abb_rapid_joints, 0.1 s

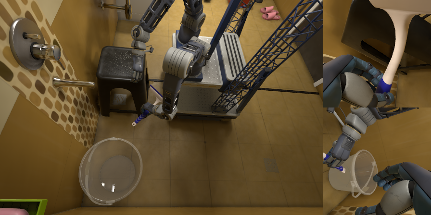R joints -53 28 -13 113 -88 -32 34, 539 289 580, 31 17 -94, -24 97 10, 54, tips 13 6 105, 18 72 106, 3 73 105, -10 73 102. L joints 59 55 -9 124 -94 -56 -15, 464 398 366, 28 4 -96, -72 67 -18, 21, tips 12 -19 105, 18 -52 106, 3 -53 105, -10 -49 103. Torso joints 127. Camera 477 851 1329, -10 -45 -89, -99 -1 12
T_ROB_R: MoveAbsJ [-52.7,27.5,-12.6,113.0,-88.1,-32.5,34.2], vmax, fine, tool0;
T_ROB_R: g_MoveTo 53.6;
T_ROB_R: Set_thumb [12.6,6.2,104.7];
T_ROB_R: Set_index [17.7,72.2,105.6];
T_ROB_R: Set_middle [3.4,72.6,105.4];
T_ROB_R: Set_ring [-10.4,73.1,102.2];
T_ROB_L: MoveAbsJ [58.8,54.5,-9.1,123.7,-94.3,-56.3,-14.7], vmax, fine, tool0;
T_ROB_L: g_MoveTo 21.4;
T_ROB_L: Set_thumb [12.0,-18.5,104.6];
T_ROB_L: Set_index [18.1,-51.6,105.5];
T_ROB_L: Set_middle [3.1,-53.4,104.9];
T_ROB_L: Set_ring [-10.3,-48.6,102.5];
Set_torso [127.0];

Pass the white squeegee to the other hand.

T_ROB_R: MoveAbsJ [-56.3,29.4,-12.9,108.9,-96.0,-28.7,38.4], vmax, fine, tool0;
T_ROB_R: g_MoveTo 53.9;
T_ROB_R: Set_thumb [12.7,5.7,104.7];
T_ROB_R: Set_index [17.6,72.4,105.6];
T_ROB_R: Set_middle [3.4,73.2,105.3];
T_ROB_R: Set_ring [-10.5,72.9,102.2];
T_ROB_L: MoveAbsJ [56.9,47.8,-8.4,127.9,-100.0,-58.6,-16.1], vmax, fine, tool0;
T_ROB_L: g_MoveTo 6.9;
T_ROB_L: Set_thumb [12.4,-36.1,100.3];
T_ROB_L: Set_index [17.1,-41.9,101.7];
T_ROB_L: Set_middle [3.4,-49.3,103.1];
T_ROB_L: Set_ring [-10.5,-46.0,101.5];
